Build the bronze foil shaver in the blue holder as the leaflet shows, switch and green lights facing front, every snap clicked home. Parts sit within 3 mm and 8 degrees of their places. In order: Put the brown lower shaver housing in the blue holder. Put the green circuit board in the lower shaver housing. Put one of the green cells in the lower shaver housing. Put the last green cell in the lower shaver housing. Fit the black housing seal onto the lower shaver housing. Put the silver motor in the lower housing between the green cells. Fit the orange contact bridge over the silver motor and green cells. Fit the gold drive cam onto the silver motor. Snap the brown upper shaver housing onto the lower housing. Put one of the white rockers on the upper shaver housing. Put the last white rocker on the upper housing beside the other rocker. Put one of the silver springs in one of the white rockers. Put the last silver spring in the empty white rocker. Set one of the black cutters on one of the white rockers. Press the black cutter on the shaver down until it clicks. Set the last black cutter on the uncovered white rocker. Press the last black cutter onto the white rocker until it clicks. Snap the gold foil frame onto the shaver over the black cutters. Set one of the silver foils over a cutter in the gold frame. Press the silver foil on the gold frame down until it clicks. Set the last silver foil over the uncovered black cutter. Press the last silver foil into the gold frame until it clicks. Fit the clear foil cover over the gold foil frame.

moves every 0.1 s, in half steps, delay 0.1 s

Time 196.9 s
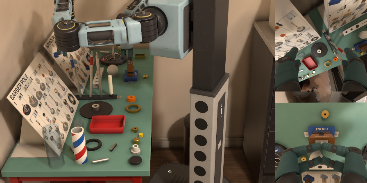C528 R480707719500600500495500400000t519494609i519508610m481507608r481495608e533616761 L423659654500600500554500584112t519566631i519434631m481434631r481566631e436619580

hold
Rt500502499i500495496m500497498r500503498
Rt500501500i500498499m500499500r500501500
Rt500499500i500501500m500501500r500499500
Rt500497500i500504500m500503500r500497500
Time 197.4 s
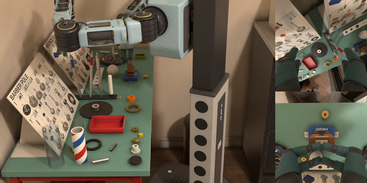C528 R480707719500600500495500400000t519494610i519508609m481507608r481494609e533616761 L423659654500600500554500584112t519566631i519434631m481434631r481566631e436619580

Rt500494499i500506500m500505499r500495499
Rt500491500i500509500m500507500r500492500
Rt500494500i500505500
Rt500497500i500502500
hold
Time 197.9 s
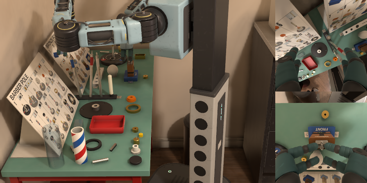C528 R480707719500600500495500400014t519485609i519516609m481514609r481486609e533616761 L423659654500600500554500584112t519566631i519434631m481434631r481566631e436619580

hold
R501498498e494492498
R501488498 Le499498502
R501480498e500484500
R503482499e503492499
hold
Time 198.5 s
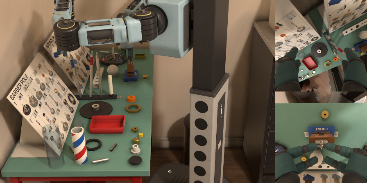C528 R480705719500600500495500400014t519485609i519515609m481515609r481485609e534614761 L423659654500600500554500584112t519566631i519434631m481434631r481566631e436618580

hold
hold
R501498498
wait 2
R501488498
R500480500
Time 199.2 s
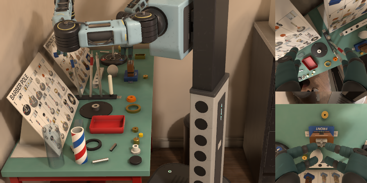C528 R480704719500600500495500400014t519485609i519515609m481515609r481485609e534614761 L423659654500600500554500584112t519566631i519434631m481434631r481566631e436619580

R500474500
R502476501
hold
R501490498
R501496498
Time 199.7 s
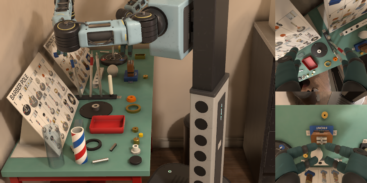C528 R480700719500600500495500400014t519485609i519515609m481515609r481485609e535613761 L423659654500600500554500584112t519566631i519434631m481434631r481566631e436619580

hold
hold
B499499500
B492495498
B479488496
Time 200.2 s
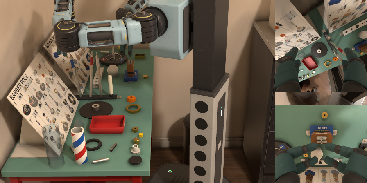C528 R480700719500600500495500400014t519485609i519515609m481515609r481485609e536613761 L423659655501600500555500584112t519566631i519434631m481434631r481566631e437619581

B468481494
B466479493
B474484494
hold
hold
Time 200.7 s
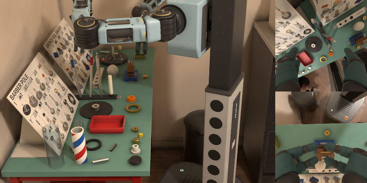C528 R500699722499600500493500400014t519485609i519515609m481515609r481485609e554613762 L443657658499600500556501583112t519566631i519434631m481434631r481566631e451619584

hold
hold
hold
hold
hold
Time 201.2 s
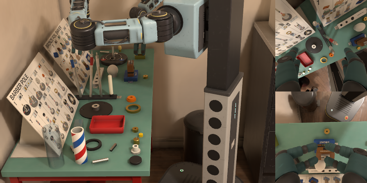C528 R497700721500600500493500400014t519485609i519515609m481515609r481485609e553613762 L439659658500600500556500583112t519566631i519434631m481434631r481566631e450619583

hold
hold
hold
hold
hold
